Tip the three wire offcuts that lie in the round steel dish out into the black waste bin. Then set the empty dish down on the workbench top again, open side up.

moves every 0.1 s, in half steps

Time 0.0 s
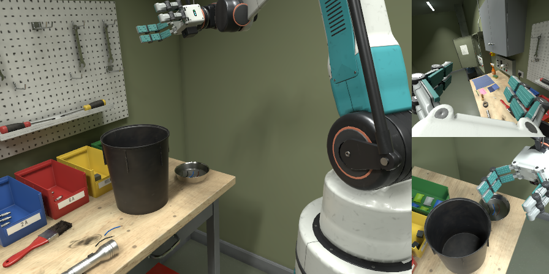C521 R461505474421507440447541574120e553457408

R504496498500500500460
R507510504505502499460
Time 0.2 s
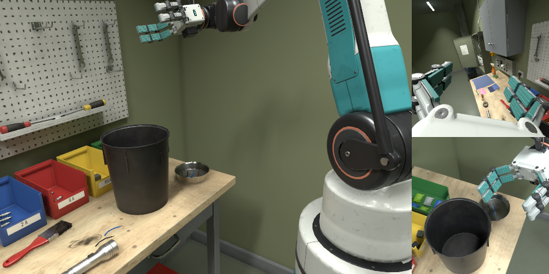C521 R461505474421508440447541575117e553457408

R513532513515504495460
R520552521522506490460
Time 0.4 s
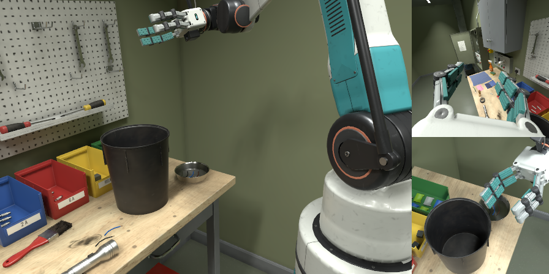C521 R462508476420511441449538577087e553457409

R526570530529510487460
R530580535534510486460
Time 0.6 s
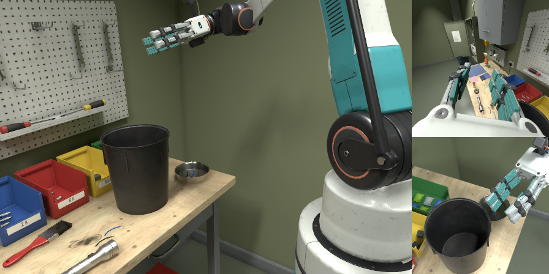C521 R465519480418524448455530584040e554458409

R532584536535508484475
R532586536534508483500
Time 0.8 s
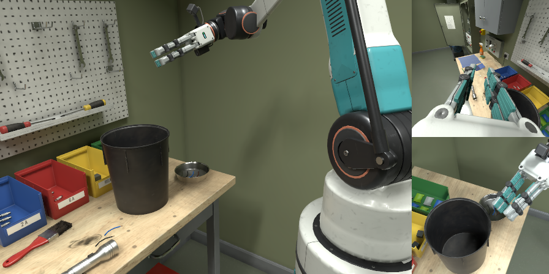C521 R468529485419535454459521589029e554458410

R533586539534508483500
R534584540535506484500
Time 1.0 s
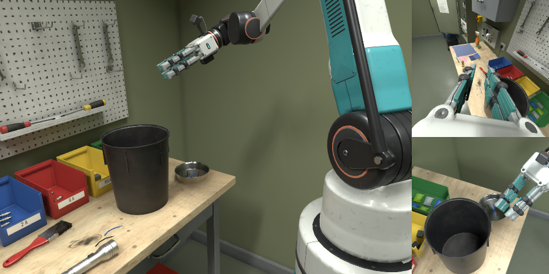C521 R472539489420546461462511592029e555458411

R537586539535504481500
R538588537533504480500
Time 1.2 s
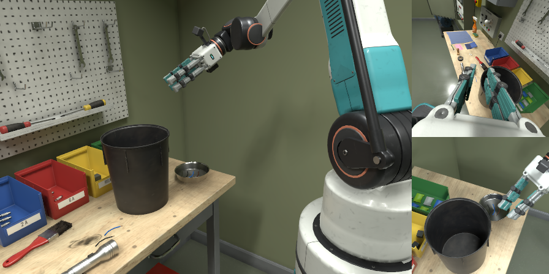C521 R475549494423555469464502593029e555459413

R535586538535506481500
R535586538533504480500
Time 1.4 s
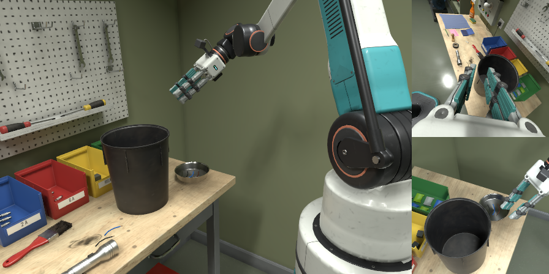C521 R478557497425562476465494594029e555460414

R537586539534504479500
R536586541534504479500
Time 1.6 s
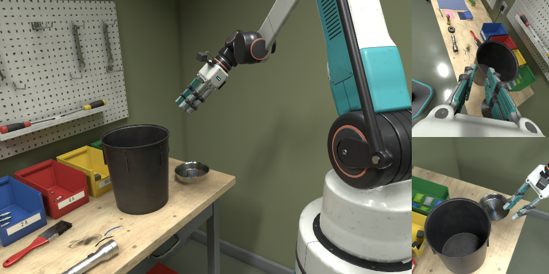C521 R483569503431572488466483592029e555461416

R534584537532502478500
R532582536531502477500
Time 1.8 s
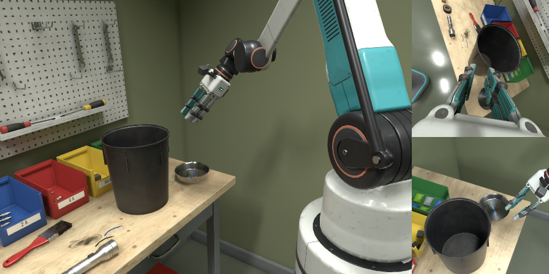C521 R486579508437578497464475590029e554462418

R532580536531502477500
R529578537531500477500
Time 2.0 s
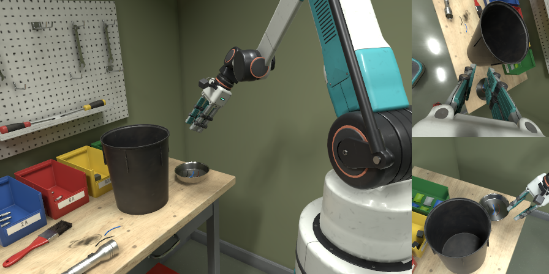C521 R490589512444583507462467587029e552464421

R528578536530500474500
R524576533530500474500
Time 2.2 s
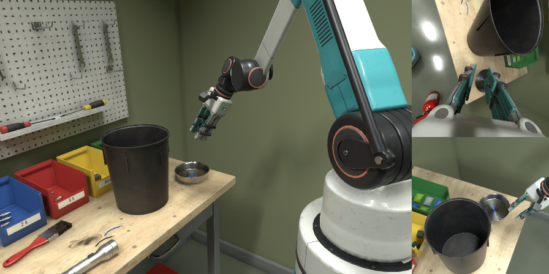C521 R493598516453587516458462582029e550467424

R522574532530500474500
R520576536527502474500
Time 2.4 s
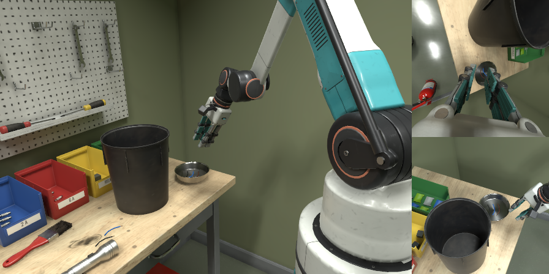C521 R495605519459588524455458579029e547470428

R517582538525502475500
R512586538520500479500
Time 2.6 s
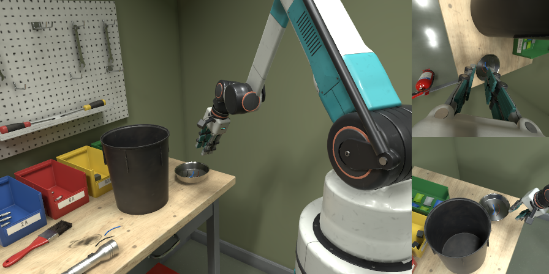C521 R497617525469589535450454574029e544475433

R505582534511500486500
R499568528504500493500
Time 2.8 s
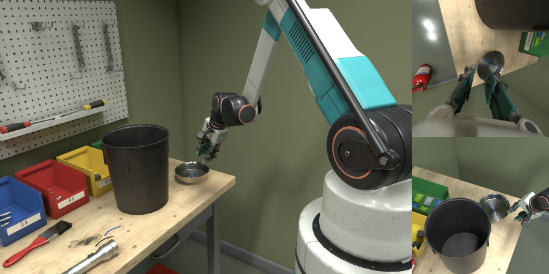C521 R497624528472589537449454572029e540482440

R496550521
R497528512
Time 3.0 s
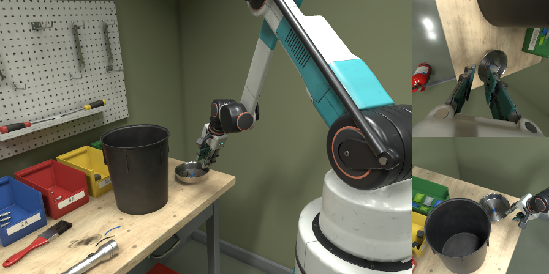C521 R496630531473589538448454572029e539487444

R499508502
hold
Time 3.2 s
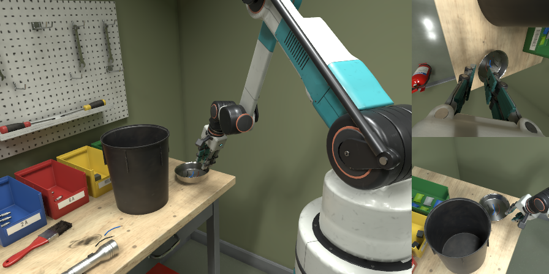C521 R496632532473589537448454572029e538489445

hold
hold
hold
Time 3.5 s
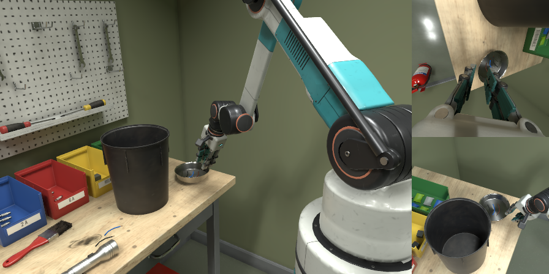C521 R496632531473589537448454572029e538489445

hold
R504494498
hold
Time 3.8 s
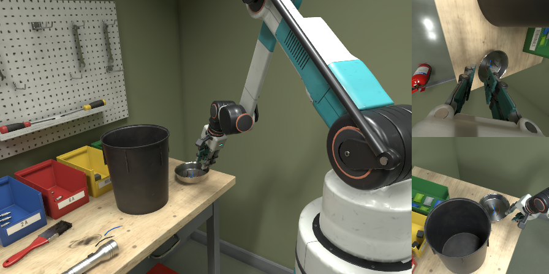C521 R496631531473589537448454572029e538489445

hold
hold
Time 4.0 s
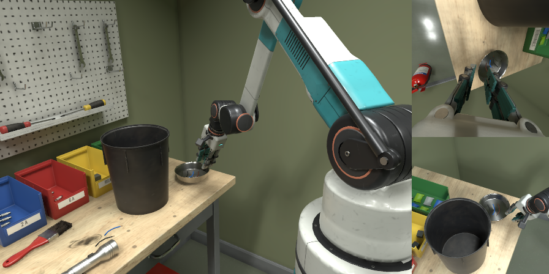C521 R496631531473589537448454572029e538489444

R505510508
R507524516
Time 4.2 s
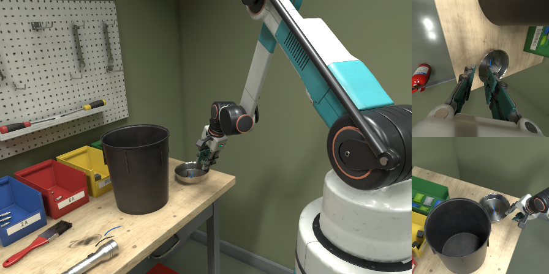C521 R496633533473589537448454572029e538490445

R503540523
R498552527
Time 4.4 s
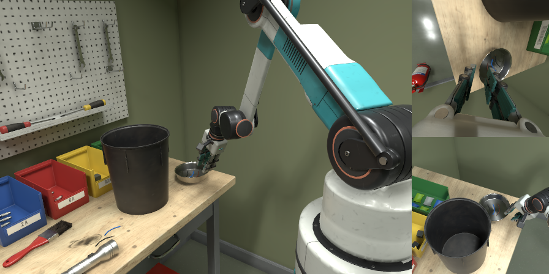C521 R496639535473589537448454572029e538494448

R492556528
R490554524
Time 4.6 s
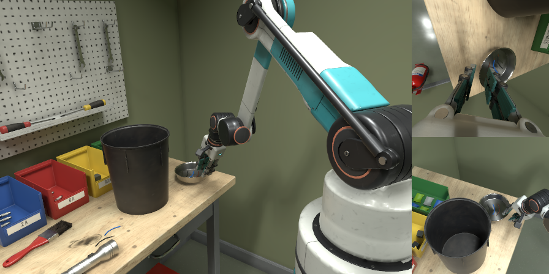C521 R495644538473589537448454572029e536500452

R489546519
R489538514
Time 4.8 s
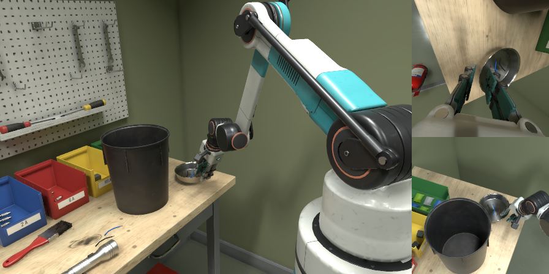C521 R493651541473589537448454572029e535506455

R494526510
R496516507
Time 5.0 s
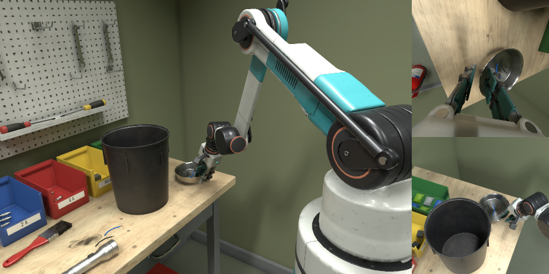C521 R493654542473589537448454572029e534510456

R499506502
hold
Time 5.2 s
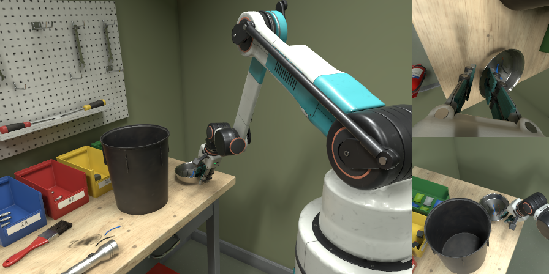C521 R492655543473589537448454572029e534511457

hold
hold
R503498499500500500471
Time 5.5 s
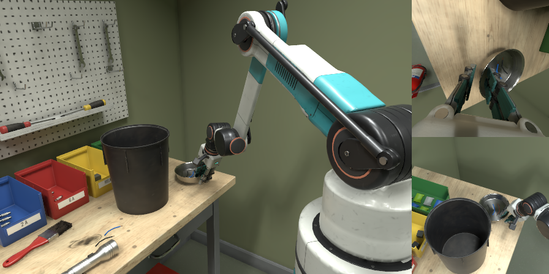C521 R492655542473589537448454572029e534511457

hold
hold
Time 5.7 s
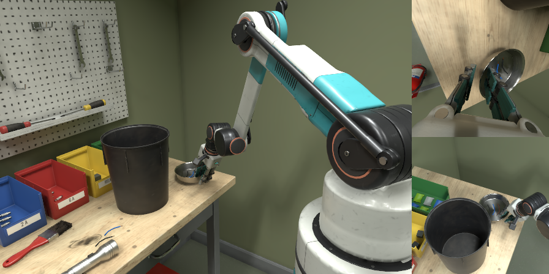C521 R492655543473589537448454572025e534511457

hold
hold
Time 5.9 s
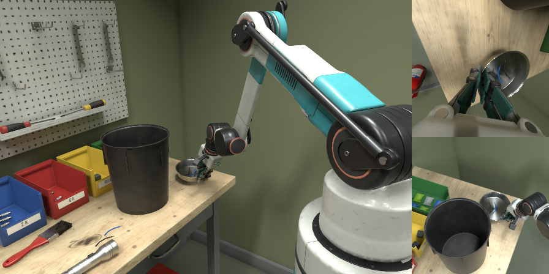C521 R492655543473589537448454572008e534511457

hold
R501490498502500501500
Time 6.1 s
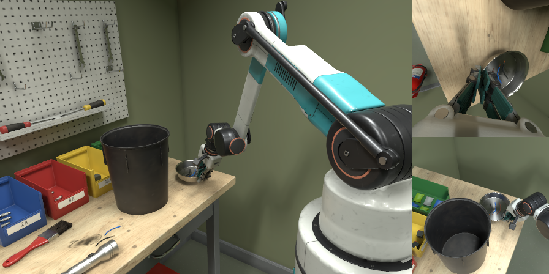C521 R492655543474589537448455572007e534511457

R501474498
R502454497
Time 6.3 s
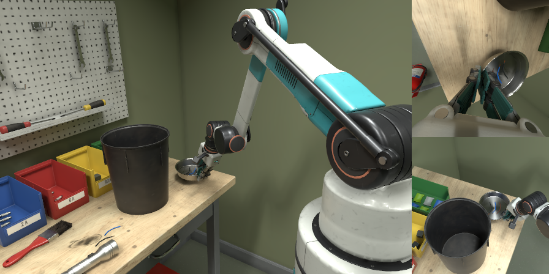C521 R492652543474589537448455572007e534510456

R502430497
R502414497
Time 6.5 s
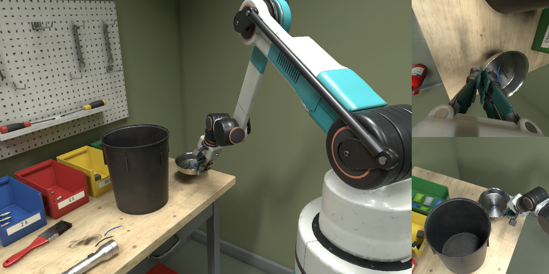C521 R492644542474589537448455572007e535504454

R502404497
R500396496
